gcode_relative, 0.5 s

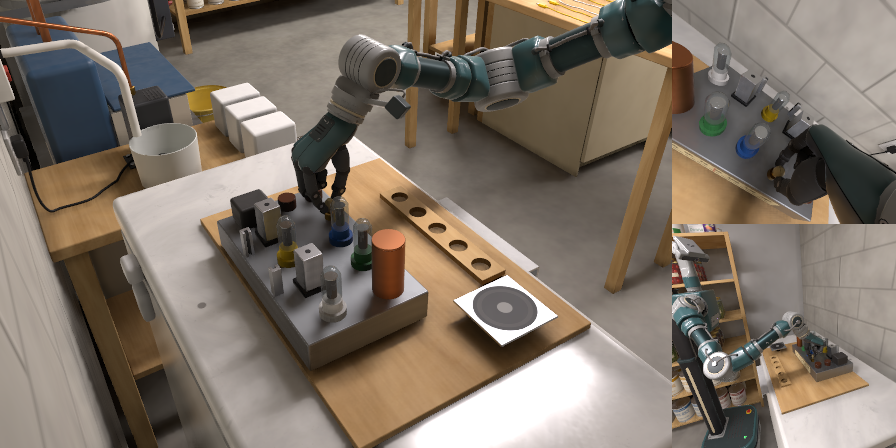R 618 -261 93, -5 2 -100, 98 18 -5, 4, tips 11 32 124, 20 57 126, 6 45 70, -10 41 62, -21 41 55. Base. Camera 854 516 652, -25 -76 -60, -94 34 -4

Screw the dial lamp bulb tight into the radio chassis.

G91 G1 X0.0 Y0.0 Z0.0 A0.0 B0.0 C0.0 S9.5
M100 (thumb) -1.0 -13.9 2.9
M100 (index) -3.2 13.4 3.9
